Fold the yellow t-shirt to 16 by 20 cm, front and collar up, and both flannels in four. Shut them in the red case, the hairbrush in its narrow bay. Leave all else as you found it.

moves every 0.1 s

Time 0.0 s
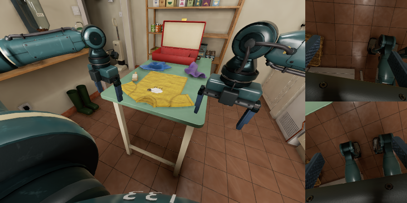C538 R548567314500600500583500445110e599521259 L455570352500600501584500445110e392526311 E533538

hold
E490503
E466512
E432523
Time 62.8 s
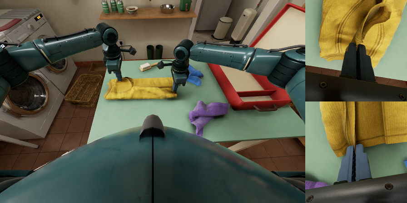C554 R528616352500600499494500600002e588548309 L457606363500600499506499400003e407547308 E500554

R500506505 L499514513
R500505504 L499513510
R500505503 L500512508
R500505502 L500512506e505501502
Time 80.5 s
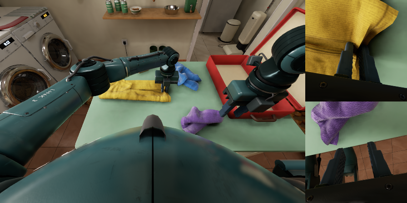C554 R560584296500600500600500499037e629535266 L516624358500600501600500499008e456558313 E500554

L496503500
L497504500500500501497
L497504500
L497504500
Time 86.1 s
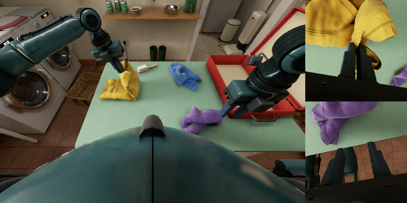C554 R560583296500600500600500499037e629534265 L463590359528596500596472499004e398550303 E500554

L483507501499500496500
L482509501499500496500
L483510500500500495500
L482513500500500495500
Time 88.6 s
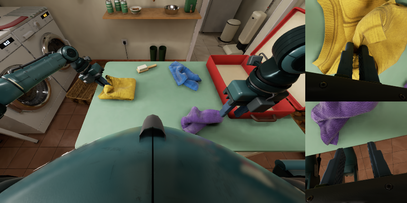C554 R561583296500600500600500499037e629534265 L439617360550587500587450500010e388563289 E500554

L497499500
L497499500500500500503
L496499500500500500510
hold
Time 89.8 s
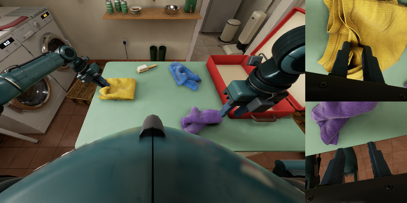C554 R561584296500600500600500499037e629535265 L436617360550587500587450500020e387562289 E500554

L486499500
L485498500500501500504
L484497500
L483495500
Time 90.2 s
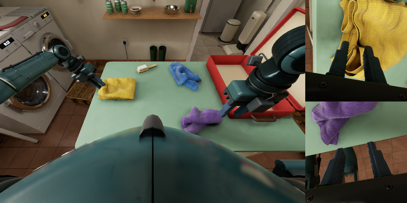C554 R561584296500600500600500499037e629535265 L431616360550587499587450499024e385561288 E500554

L483491500500500504500
L483485499500500507504
L484477497501500509500
L485473494501500510500
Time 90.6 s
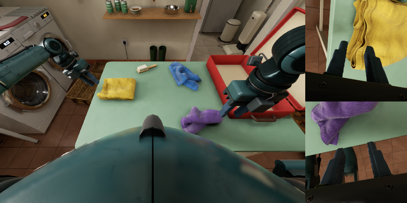C555 R561584296500600500600500499037e629535265 L423609359543590500590457499028e383557286 E500554

L490473492501503511500
L494478490501507511500
L498482486502511511500
L500485483503513510500
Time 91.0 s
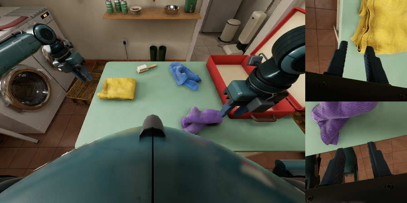C555 R561584296500600500600500499037e629535265 L420600355527596499596473489028e380552284 E500554

L502488481503513509500
L503490481502511508500e494491494
L505492483501509507500e495491495
L505494484501508506500
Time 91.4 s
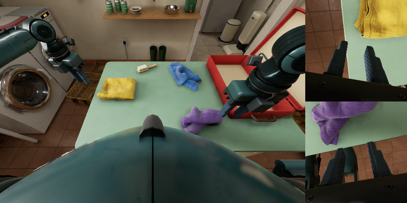C554 R561584296500600500600500499037e629535265 L421595348516599499595484474028e377548282 E500554

L505496485501507505500
L504497488501506504500
L503498493
hold
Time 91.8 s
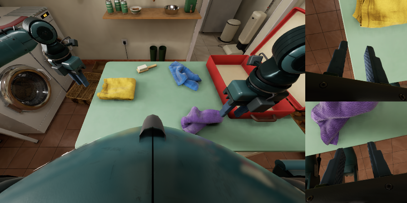C554 R561583296500600500600500499037e629534265 L423594342509600500593492465028e376547280 E500554

L500500500500500500500
L500500500
R499500501
R495501506
R490502511
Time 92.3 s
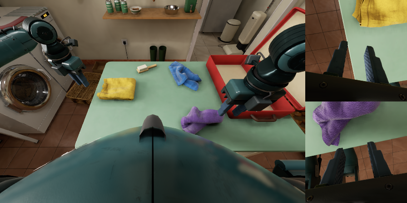C554 R559584298500600500600500499037e628534267 L423593342509600500593492465028e376547280 E500554

R487502514
R486502515
R484503516
R482503518
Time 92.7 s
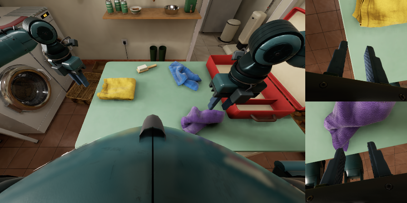C554 R553585304500600500600500499037e624534277 L423593342509600500593492465028e376547280 E500554

R479504520
R477504522
R474505524
R472506526
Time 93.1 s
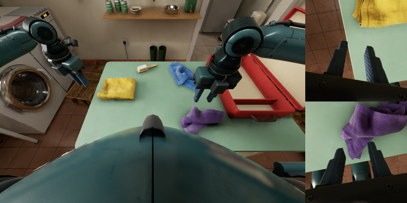C554 R543586314500600500600500499037e615534289 L423593342509600500593492465028e376547280 E500554

R469507527e470498530
R466507528500500500503
R463507529
R461508529
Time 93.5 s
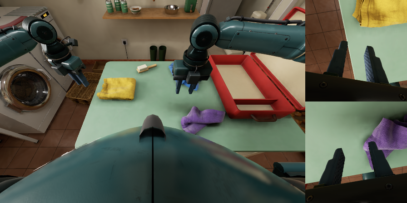C554 R528589326501600499600499499040e601534302 L423593342509600500593492465028e376547280 E500554

R461509528
R460509527
R459510525
R459510524
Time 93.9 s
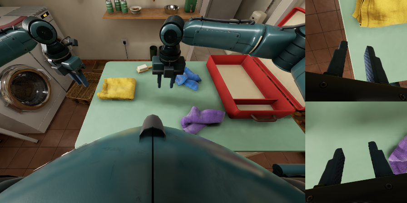C554 R513593336501600499600499499040e583537311 L423593342509600500593492465028e376547280 E500554

R460510523
R461511521501499501503e457503510
R463511519
R466510517
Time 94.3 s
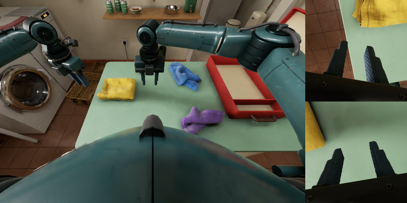C554 R495598346500600500600500500043e565539316 L423594342509600500593492465028e376547280 E500554

R468509515
R470508513
R473508511
R477508510
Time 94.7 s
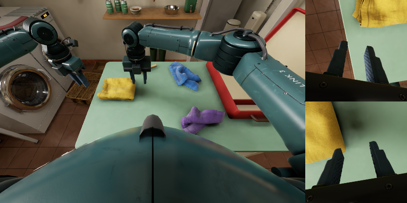C554 R482602352500600500600500500043e550542316 L423594342509600500593492465028e376547280 E500554

R479507509
R481506507
R482505506
R485504506
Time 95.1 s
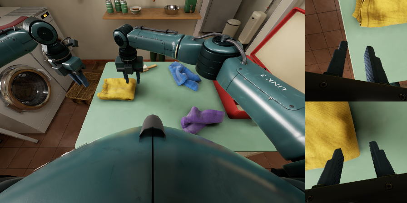C554 R474604355500600500600500500043e538544314 L423594342509600500593492465028e376547280 E500554

R491503503
hold
R500500500
hold
R500501501
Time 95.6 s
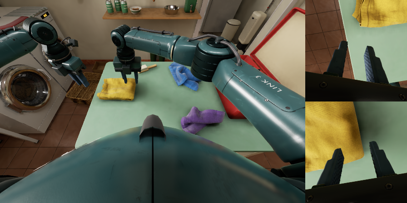C554 R473605355500600500600500500043e535545313 L423594342509600500593492465028e376547280 E500554

R499504502
R499508504500501499503
R498512506
R498516506
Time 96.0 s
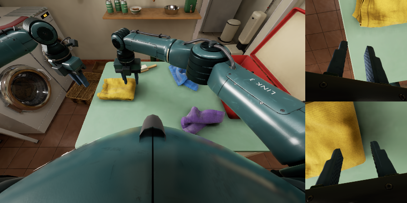C554 R472609357500600500600500499046e532546312 L423594342509600500593492465028e376547280 E500554

R499519505
R500521503
R500520501
R500519500
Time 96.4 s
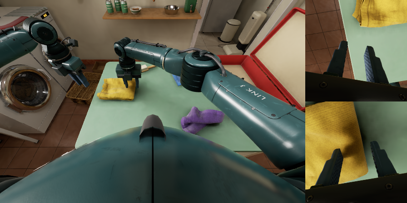C554 R472616358500600500600500499046e529551310 L423594342509600500593492465028e376547280 E500554

R500515500
R500511500
R500505500
R500502500
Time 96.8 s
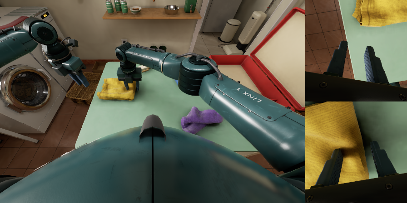C554 R472621358500600500600500499046e527553309 L423594342509600500593492465028e376547280 E500554

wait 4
R500502500
R500503500
R500504500
R500503500
